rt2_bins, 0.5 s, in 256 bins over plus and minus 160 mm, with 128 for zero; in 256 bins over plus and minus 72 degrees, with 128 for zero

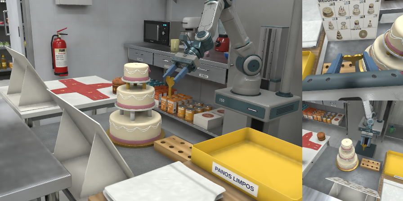R 682 92 292, 79 2 -61, 3 -100 0, 53. Base. Camera 1450 992 557, -57 -77 -29, -81 59 2

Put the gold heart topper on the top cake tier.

0 141 95 214 127 127 127 156 128 128 128
